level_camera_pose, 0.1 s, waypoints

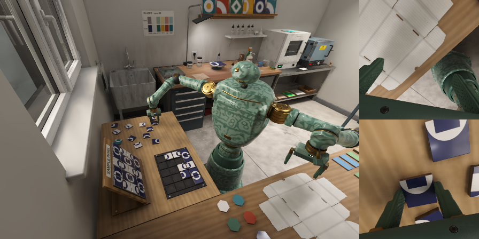R -195 830 1091, 1 100 0, -96 1 -29, 49. L 579 618 474, 0 100 0, -77 0 64, 110. Base. Camera 847, 1 59 81, 100 -2 0
R451707523501600500404501471049 L645654368500600500423500564110 B500500500

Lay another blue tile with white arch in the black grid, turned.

R452701521501600500402501481039 B500501500
